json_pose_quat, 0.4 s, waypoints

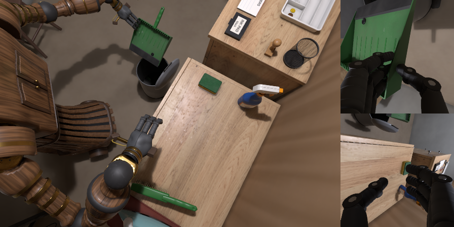R 528 -252 1015, 48 55 -69, 31 63 72, 32, tips 0 -26 145, 23 24 147, 0 24 147, -23 24 146. L 556 491 559, 48 -37 -80, -34 76 -56, 0, tips 0 7 143, 23 -13 145, 0 -9 146, -23 -5 147. Camera 567 -364 1740, 4 19 -98, 97 -26 -1
{"right": {"position": [0.528, -0.252, 1.015], "rotation": [0.173, 0.246, 0.885, 0.356], "gripper": 0.032, "thumb": [0.000, -0.026, 0.145], "index": [0.023, 0.024, 0.147], "middle": [0.000, 0.024, 0.147], "ring": [-0.023, 0.024, 0.146]}, "left": {"position": [0.556, 0.491, 0.559], "rotation": [0.193, -0.241, 0.917, -0.252], "gripper": 0.000, "thumb": [0.000, 0.007, 0.143], "index": [0.023, -0.013, 0.145], "middle": [0.000, -0.009, 0.146], "ring": [-0.023, -0.005, 0.147]}}

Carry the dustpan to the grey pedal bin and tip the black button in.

{"right": {"position": [0.519, -0.263, 1.022], "rotation": [0.178, 0.270, 0.880, 0.347], "index": [0.023, 0.024, 0.146], "middle": [0.000, 0.025, 0.146]}, "left": {"position": [0.537, 0.469, 0.557], "rotation": [0.314, -0.211, 0.909, -0.175], "thumb": [0.000, -0.011, 0.134], "index": [0.023, -0.002, 0.140], "middle": [0.000, 0.010, 0.136], "ring": [-0.023, 0.014, 0.136]}}
